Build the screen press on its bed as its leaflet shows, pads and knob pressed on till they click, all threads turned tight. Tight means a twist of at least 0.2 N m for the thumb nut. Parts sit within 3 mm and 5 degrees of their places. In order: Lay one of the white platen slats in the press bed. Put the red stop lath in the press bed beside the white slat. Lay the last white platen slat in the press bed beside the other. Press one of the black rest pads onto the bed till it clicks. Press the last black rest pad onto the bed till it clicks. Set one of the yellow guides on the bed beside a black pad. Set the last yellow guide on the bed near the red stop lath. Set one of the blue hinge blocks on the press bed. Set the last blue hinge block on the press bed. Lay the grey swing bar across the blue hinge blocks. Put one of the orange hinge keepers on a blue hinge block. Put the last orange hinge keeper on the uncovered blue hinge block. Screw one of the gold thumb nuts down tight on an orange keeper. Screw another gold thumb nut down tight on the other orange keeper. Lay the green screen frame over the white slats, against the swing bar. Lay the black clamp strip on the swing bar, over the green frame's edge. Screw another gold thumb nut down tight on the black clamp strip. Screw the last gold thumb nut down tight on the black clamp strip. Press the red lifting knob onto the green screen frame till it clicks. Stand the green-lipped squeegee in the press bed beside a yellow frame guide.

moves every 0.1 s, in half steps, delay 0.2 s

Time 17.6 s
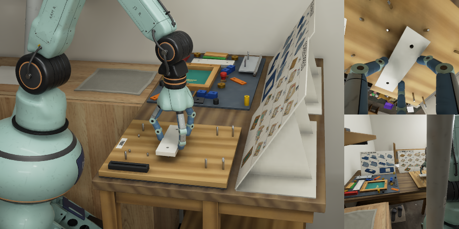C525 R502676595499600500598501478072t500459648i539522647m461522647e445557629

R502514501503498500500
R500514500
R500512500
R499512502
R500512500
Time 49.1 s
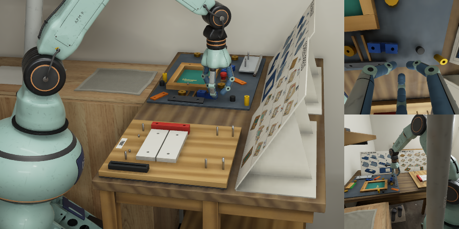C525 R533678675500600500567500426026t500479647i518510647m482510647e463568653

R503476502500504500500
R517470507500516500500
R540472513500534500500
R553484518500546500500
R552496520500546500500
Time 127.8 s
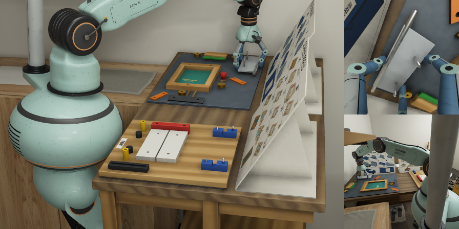C525 R567684757500600500403500524090t500454648i548530647m453531647e503595704

hold
R500492500
R500482500
R500474500
R500470500
R500468500
R500470500
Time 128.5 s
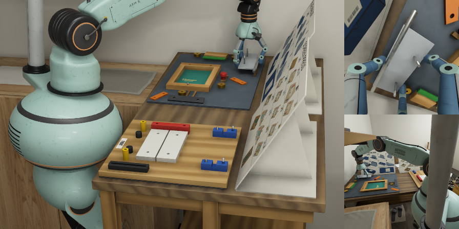C525 R567680757500600500403500524090t500454648i548530647m453531647e502593704

R500482500
hold
hold
R500498500
R500494500
R500480500
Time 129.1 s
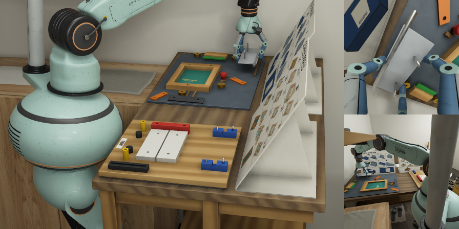C525 R567676757500600500403500524090t500454648i548530647m453531647e502591704

R500462497500502500500
R494444484500516500500
R490438466500536500500
R486458444500560500500
R481484427500578500500
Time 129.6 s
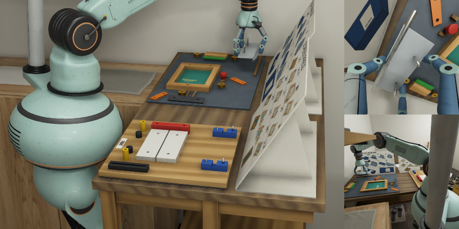C525 R567669756500600500404500529090t500454648i548530647m453531647e501585702

R478496421499586502500
R478498418499588502500
R478498418500588500500
R478498421500588500500
R479498419499588502500
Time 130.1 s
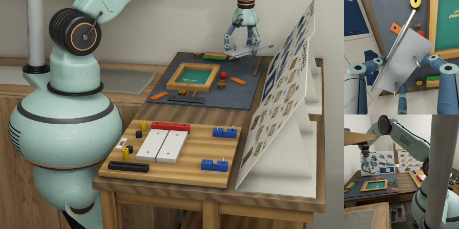C525 R561663734500600501454499589090t500454648i548530647m453531647e495562689

R479498419499588502500
R479498419499588502500
R478498418499588502500
R479498419497588500500
R479496419497588500500
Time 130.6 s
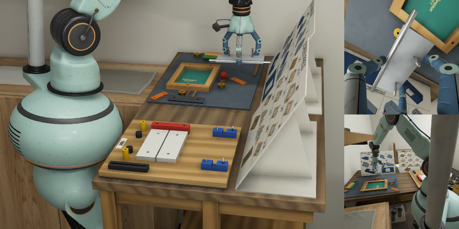C525 R555663712500600501536499593090t500454648i548530647m453531647e490551678

R478498421500586500500
R478498421500586500500
R479498419499588502500
R479498419499590502500
R479498419500588500500
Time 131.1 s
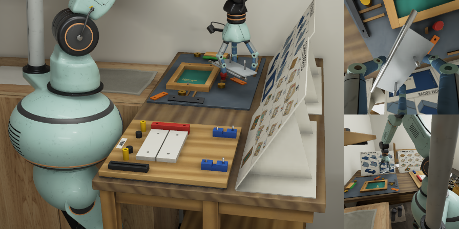C525 R549663690500600501593500536090t500454648i548530647m453531647e486543668

R479498419500588500500
R478498418499588502500
R476498419499588502500
R478498421497588500500
R479498419497588500500
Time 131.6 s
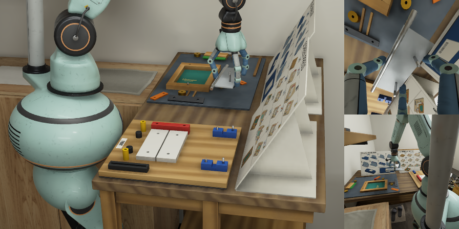C525 R543663667500600501589500454090t500454648i548530647m453531647e481539658

R479498419500588500500
R479498419500588500500
R478498421499588502500
R478498421497586500500
R479498419498588499500
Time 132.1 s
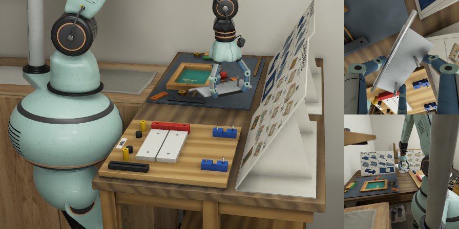C525 R538663647500600501532501405090t500454648i548530647m453531647e479536651

R479498419498588499500
R478498418500588500500
R478498421500586500500
R479498419499588502500
R478498421499588502500
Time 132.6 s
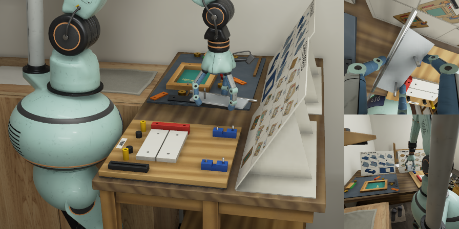C525 R532663625500600500451501413090t500454648i548530647m453531647e477535643

R478498421497586500500
R480500422497586500500
R480504422498584499500
R482510428498578499500
R488530452500554500500
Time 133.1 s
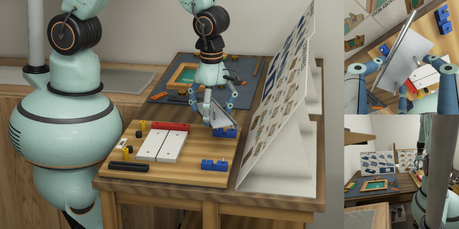C525 R525664600500600500401500487090t500454648i548530647m453531647e476536631

R494550474500528500500
R500550490497510500500
R498538499
R499518502
hold
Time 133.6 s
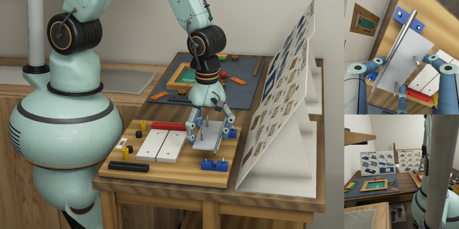C525 R523674591500600500402500522090t500454648i548530647m453531647e482542624

R500498500
hold
R500500500
R499506502
R499512502503500500500
R499512502
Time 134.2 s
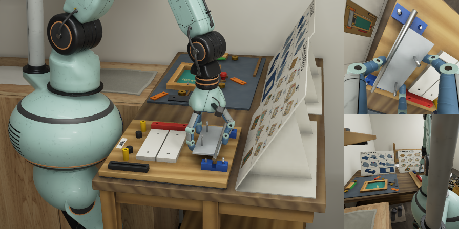C525 R523676591500600499402500522090t500454648i548530647m453531647e483543623

R500512500500500500500
R502512501
R502512501
R500506500
hold
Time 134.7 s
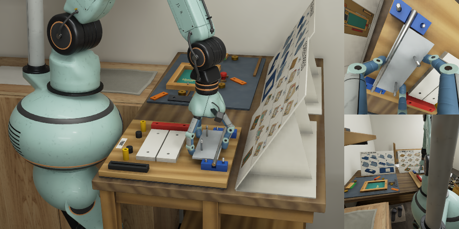C525 R523680591500600500402500522090t500454648i548530647m453531647e485545622

hold
Rt500485499i509505500m491505500
Rt500481499i511507499m489507499
Rt500480499i512507498m488507498
R500502500t500494499i510505498m491505498
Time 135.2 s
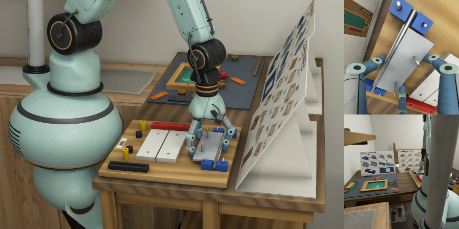C525 R522680591500600500402500522105t500444647i553533647m447533647e485545622

Rt500507500i504501500m496500500
Rt500511500i500498501m499498501
Rt500509500
Rt500506500m501498501
Rt500505499
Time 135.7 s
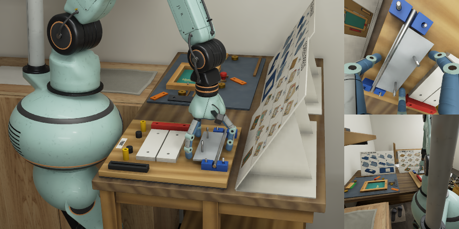C525 R523680591500600500402500522114t500445647i560536647m440536646e485545622

hold
hold
hold
R500486500t500499500
R500468500
R499452502
